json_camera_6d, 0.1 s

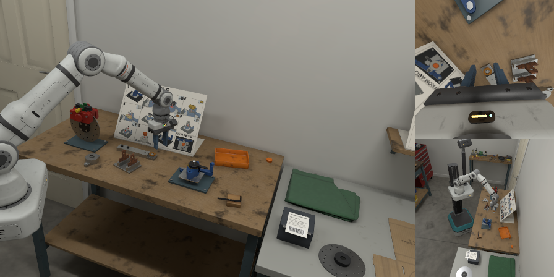R -210 26 1513, -10 88 47, -69 29 -67, 40. Base. Camera 852, 10 -88 -47
{"arm": {"position": [-0.210, 0.026, 1.513], "rotation": [0.722, 0.387, -0.574, -0.685, 0.285, -0.670], "gripper": 0.040}, "base": [0.000, 0.000, 0.000]}

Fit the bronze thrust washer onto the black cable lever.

{"arm": {"position": [-0.239, 0.033, 1.541], "rotation": [0.770, 0.372, -0.518, -0.629, 0.308, -0.714], "gripper": 0.040}, "base": [0.000, 0.000, 0.000]}
